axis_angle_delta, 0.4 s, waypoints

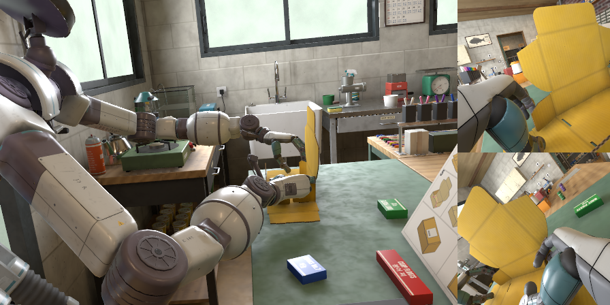R 784 33 883, 24 93 -26, 96 -27 -5, 19, tips 28 29 133, 29 81 134, 9 54 92. L 895 295 861, 19 -48 -85, -80 43 -42, 46, tips 21 -25 153, 30 -92 155, 6 -91 154. Base. Camera 388 -1119 1280, 17 96 -23, 98 -20 -9

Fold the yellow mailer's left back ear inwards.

right position: 0.5 -0.3 -2.1; rotation: 0.51 0.86 -0.07 2.7; gripper: 2.1; thumb: -0.4 0.0 0.0; index: -0.3 0.6 0.1; middle: 0.0 0.0 0.0
left position: -2.5 0.1 -0.6; rotation: 0.68 -0.72 -0.13 16.0; gripper: 4.6; thumb: 0.0 0.1 0.1; index: 0.0 0.1 0.0; middle: 0.0 0.0 0.0
base: 0.0 0.0 0.0
